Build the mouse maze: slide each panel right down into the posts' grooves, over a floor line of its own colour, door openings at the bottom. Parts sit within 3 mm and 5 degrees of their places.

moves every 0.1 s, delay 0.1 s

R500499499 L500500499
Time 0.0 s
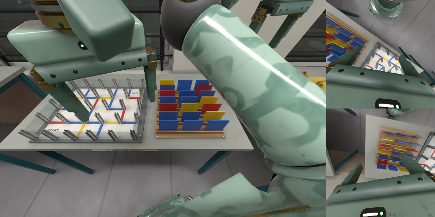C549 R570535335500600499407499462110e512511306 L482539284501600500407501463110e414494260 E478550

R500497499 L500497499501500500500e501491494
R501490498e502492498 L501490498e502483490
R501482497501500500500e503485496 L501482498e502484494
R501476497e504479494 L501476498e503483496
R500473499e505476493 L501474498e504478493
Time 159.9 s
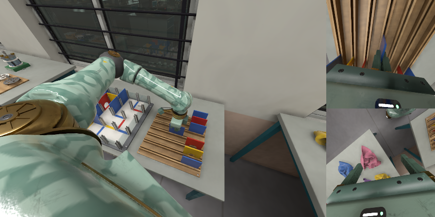C548 R634537227499600500424499565110e578514257 L521631331501600500535500594003e455548346 E541548

L500465500
L500458500
L499456500500499501500
L494459500500496501500
L488464500500492500500e483476498
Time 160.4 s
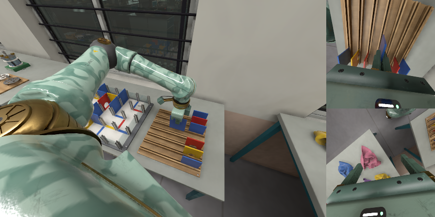C548 R634537227499600500424499565110e578514257 L521613332501600500534500594003e452538347 E541548

L477472501499487500500
L467479502499483500500
L457488502500481500500
L449496502500481501500
L446500502500481501500
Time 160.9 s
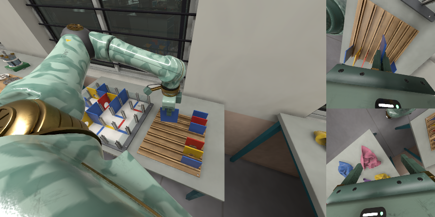C548 R634537227499600500424499565110e577514257 L506599332502600500510500599003e435530344 E541548

L445501502499480501500
L446500502499480501500
L446500502500480501500
L446500503500481501500
L445500503500481501500
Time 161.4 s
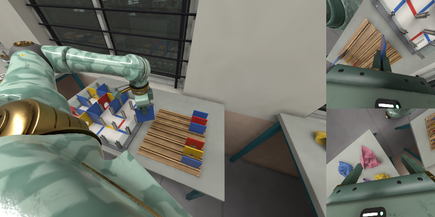C548 R634537227499600500424499565110e578514257 L475599334502600500471501596003e400540324 E541548

L445500503500480501500
L445501503500480501500e468525447
L445501502500481501500e475523447
L446500503500481501500e480518449
L445500503500480501500e484510451
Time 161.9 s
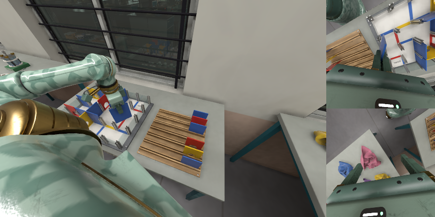C548 R634537227499600500424499565110e578514257 L449599336502600500443501582003e385551301 E541548

L444500503500480502500e488507455
L444500503500480502500e492506460
L445501502499480501500e495505465
L452501502499480501500e497501474
L460500502500481501500e498500480
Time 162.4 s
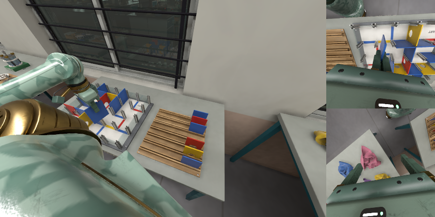C548 R634537226499600500424499565110e578514257 L420599337502600500417502556003e379555278 E541548

L471500502500485501500e499500488
L482500501500490501500
L491499500500495501500
hold
hold
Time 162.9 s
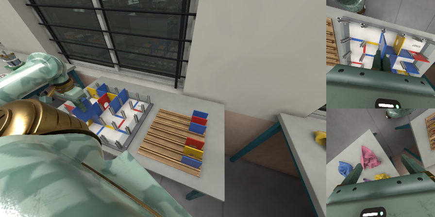C548 R634537227499600500424499565110e578514257 L407599338501600500406501535003e378555272 E541548

L500500500
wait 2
L500504499501500500500
L500510498501500501500
L499517499501500501500
L499521499e504517495
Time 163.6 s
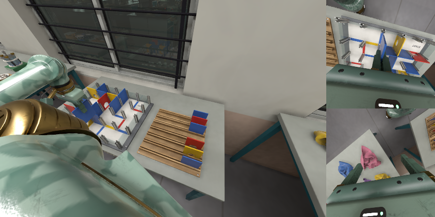C548 R634537227499600500424499565110e578514257 L407602338500600501406500535003e379558271 E541548

L500522500e505519496
L500522500e506518498
L500521500e505515497
L500522500e502507497
L500525500e500500499
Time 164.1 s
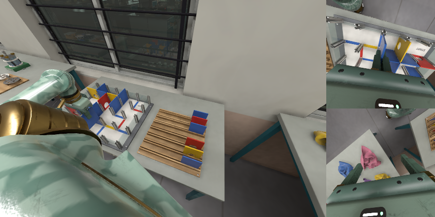C548 R634537227499600500424499565110e578514257 L407614338500600501406500535003e381566269 E541548

L500529499e499497499
L501529499e499497501
L501527499e499498501
L501520499e499498502
L501513499e499497502
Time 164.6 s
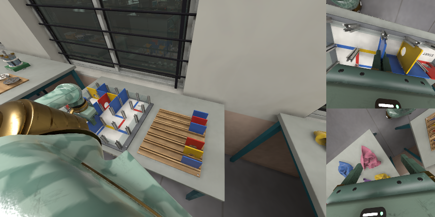C548 R634537227499600500424499565110e578514257 L407628338500600501406499535003e381565270 E541548

L501506498
hold
hold
hold
L501502499500500499525
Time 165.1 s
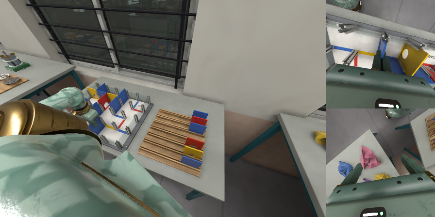C548 R634537227499600500424499565110e578514257 L407632338500600501406499535003e381564271 E541548

hold
hold
hold
L500493499
L500484499e494480503
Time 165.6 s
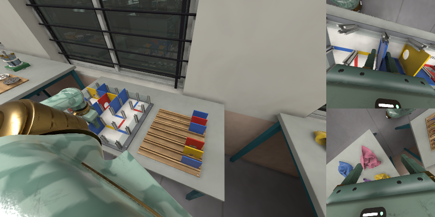C548 R634537227499600500424499565110e578514257 L407631338501600501406500535028e381564270 E541548

L500475500
L500468500
L502468500500502500500
L508474500500504500500e498487502
L517483500499508500500e499495507
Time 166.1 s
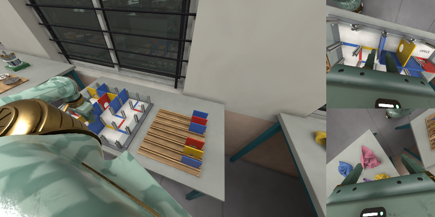C548 R634537227499600500424499565110e578514257 L408618338500600502407500537028e378553271 E541548

L526492499499512500500
L536498499500514500500
L545500498500515500500e502497528
L550500498500515500500e506498535
L552499499500515499500e508498539
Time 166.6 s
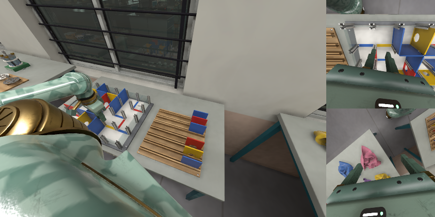C548 R634537227499600500424499565110e578514257 L426615337500600501418500557028e378551280 E541548

L552499499500515499500e512495545
L551499498500515499500e517491549
L551500498500515500500e522490552
L552500499500515499500
L551499499500515499500
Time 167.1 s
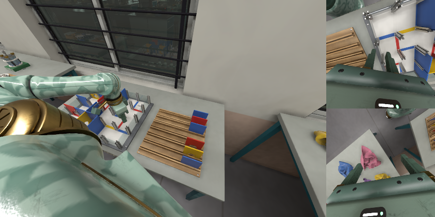C548 R634537227499600500424499565110e578514257 L454615336500600501437499578028e386547305 E541548

L550499498499515500500
L551500498499515500500
L552500499500515499500
L552500499500515499500
L551499499500515499500
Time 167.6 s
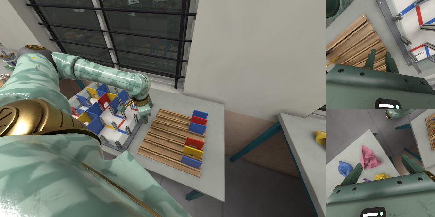C548 R634537227499600500424499565110e577514257 L481615335500600500461500592028e409539332 E541548

L552499500500515499500
L552500499500515499500
L552499499500515499500
L551499499500515499500
L551499500500515499500
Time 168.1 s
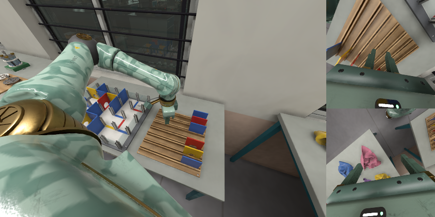C548 R634537227499600500424499565110e577514257 L512615334500600500491500600028e444535346 E541548

L552499500500515499500
L552500500500515499500
L552501500501515499500
L548503500501515499500
L542505500500515500500
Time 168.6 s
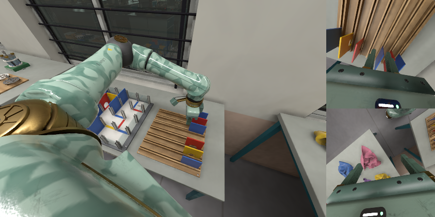C548 R634537227499600500424499565110e577514257 L537615333500600500517500599028e466537346 E541548

L531506500500513500500
L521504501500510499500
L511501501500506499500
L504500501501503499500
hold
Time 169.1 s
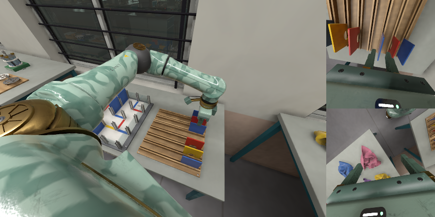C548 R634537227499600500424499565110e577514257 L549617333500600499535501594028e480541343 E541548

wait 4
L499500500
hold
hold
L500499500
hold
L500504500
L499514499
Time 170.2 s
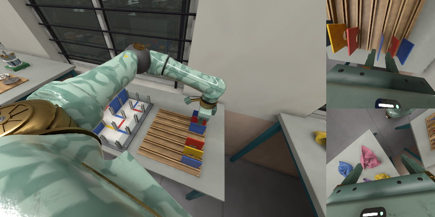C548 R634537227499600500424499565110e577514257 L549617333501600500535500594028e480541343 E541548

L499523498499500501492
L500527499
L500525500500500500488
L499519499
L499512499
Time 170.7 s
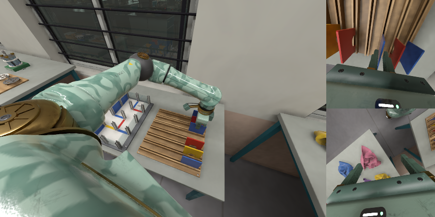C548 R634537226499600500424499565110e577514257 L549629333500600499535501594014e482548341 E541548

hold
hold
hold
L500499499500500500486
hold
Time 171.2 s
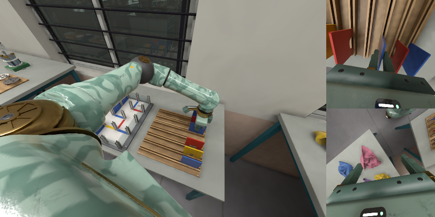C548 R634537227499600500424499565110e577514257 L549632333500600499535501594014e482550341 E541548

hold
hold
L499496500
L499490500
L500480500
L500470500e498478503
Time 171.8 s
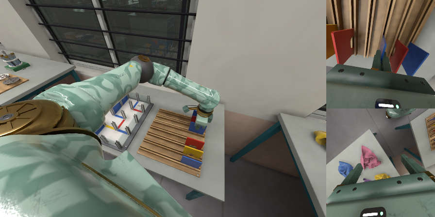C548 R634537227499600500424499565110e577514257 L549630333500600499535501594003e482549341 E541548

L500461500
L500456500
L497457501
L492460502
L483467504500499500500
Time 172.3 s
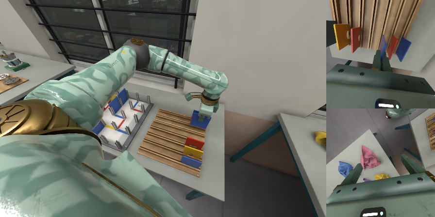C548 R634537227499600500424499565110e577514257 L549610333500600500535500594003e479536343 E541548

L473475507
L463485510
L455493512
L449498513
L447500513
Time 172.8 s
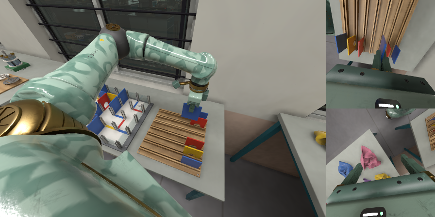C548 R634537226499600500424499565110e577514257 L533599338501600500534500594003e462530346 E541548

L447501513
L447501513
L447500513
L448500514
L448500514
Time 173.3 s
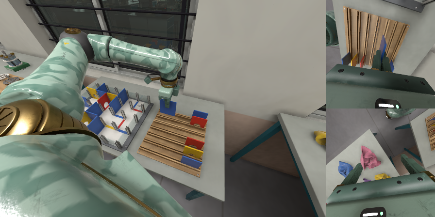C548 R634537226499600500424499565110e577514257 L505599345501600500535500594003e433532343 E541548

L447500514
L447500513
L447500514
L447500514
L447501514
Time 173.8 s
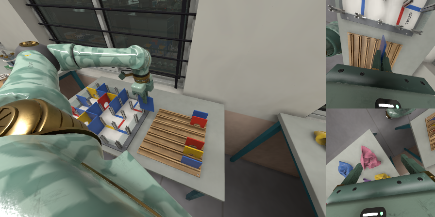C548 R634537226499600500424499565110e578514257 L477598353501600500534500594003e408537331 E541548

L447501514
L447500514
L447500513e478510471
L447500514e482511473
L452500513e486510478
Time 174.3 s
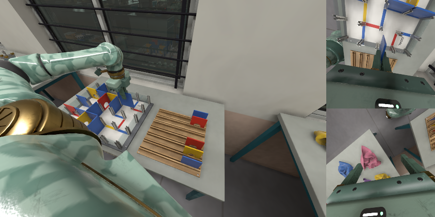C548 R634537226499600500424499565110e578513257 L449598360501600500535500594003e392542315 E541548

L458500511e490507483
L468500508
L479499506
L488499503
hold
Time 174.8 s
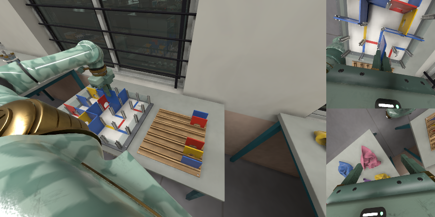C548 R634537226499600500424499565110e578514257 L430599366501600500535499594003e387546306 E541548

hold
L500500500
hold
L500502499
L501506499
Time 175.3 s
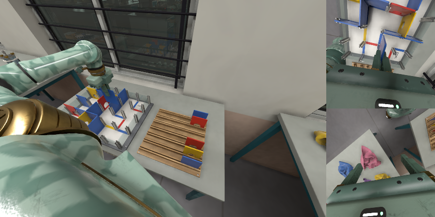C548 R634537226499600500424499565110e578514257 L428599366501600500535499594003e387546306 E541548

L501512499
L501519499
L500522499
L499522500e501505500
L499521500
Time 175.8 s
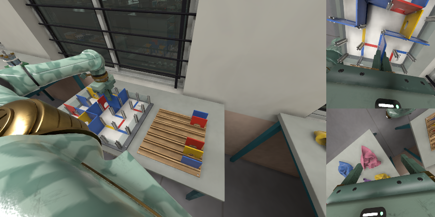C548 R634537226499600500424499565110e578514257 L429608366500600500534500594003e387546306 E541548

L500521500
L500523499
L499527499500501500500
L500529499
L499529499
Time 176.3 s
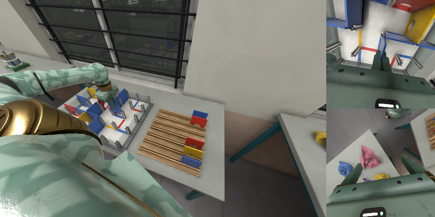C548 R634537227499600500424499565110e578514257 L429622366501600500535499594003e388547308 E541548

L499524499500500500500
L499517499
L499509499e503495506
L499503499
hold
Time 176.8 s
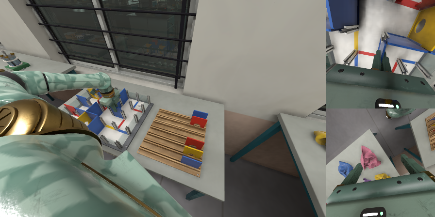C548 R634537227499600500424499565110e577514257 L429631366501600501535499594003e390546312 E541548

hold
L499501499500500500525
hold
hold
hold
L500498500
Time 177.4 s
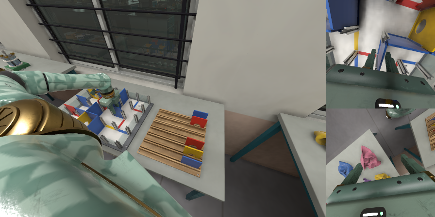C548 R634537227499600500424499565110e578514257 L429632366500600501535499594028e390545312 E541548

L500490500
L500480500
L500472500
L501468499
L505472497
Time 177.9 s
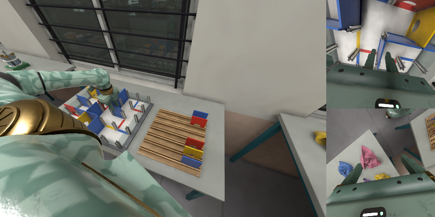C548 R634537227499600500424499565110e578514257 L429624366501600501535499594028e388545309 E541548

L511479494
L520488488
L529495482
L537499477
L543500474
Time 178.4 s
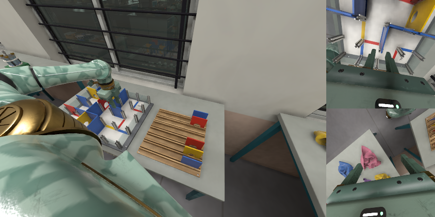C548 R634537227499600500424499565110e578514257 L437615361501600501535499594028e388544309 E541548

L546500472
L547500472
L547499472
L546499472
L546500471
